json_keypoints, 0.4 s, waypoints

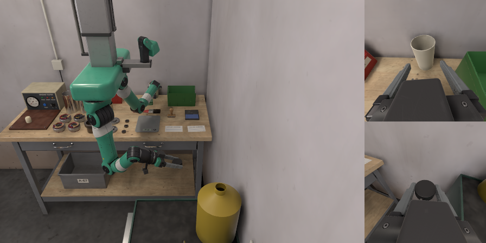R 364 -243 110, 84 27 -47, 31 -95 0, 51. L 162 739 56, -12 84 -53, 99 14 0, 80. Base. Camera 370 -1235 1002, 1 84 -54, 100 -1 1
{"right": {"points": [263.5, -275.8, 166.5, 353.4, -209.4, 110.1, 375.2, -276.9, 110.1]}, "left": {"points": [175.9, 638.0, 119.8, 211.6, 745.8, 56.5, 112.5, 732.0, 56.2]}, "base": [0.0, 0.0, 0.000]}

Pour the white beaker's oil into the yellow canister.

{"right": {"points": [263.4, -275.4, 166.6, 354.8, -213.6, 110.3, 373.7, -272.0, 110.3]}, "left": {"points": [168.3, 676.7, 87.0, 203.7, 784.2, 23.1, 104.6, 770.4, 23.2]}, "base": [0.1, -0.1, 0.000]}
